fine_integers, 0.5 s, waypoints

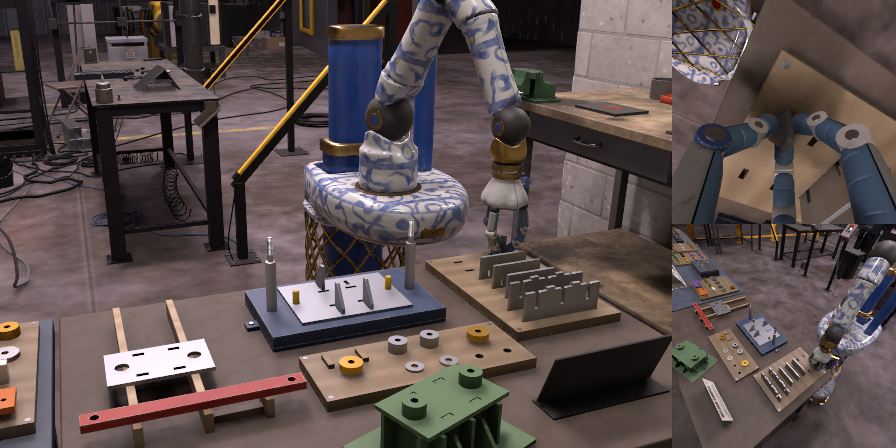R 389 108 862, 0 -1 -100, 100 1 0, 14, tips 0 -14 147, 13 8 147, -13 8 147. Base. Camera 1561 -680 1388, -89 32 -33, 34 94 0
38910,10765,86181,22081,22337,-109,1376,0,-1433,14677,1330,765,14653,-1291,756,14660,0,0,0

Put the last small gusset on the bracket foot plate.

38999,10744,86157,22078,22324,-55,734,0,-1302,14614,576,346,14608,-1192,676,14608,0,5,0
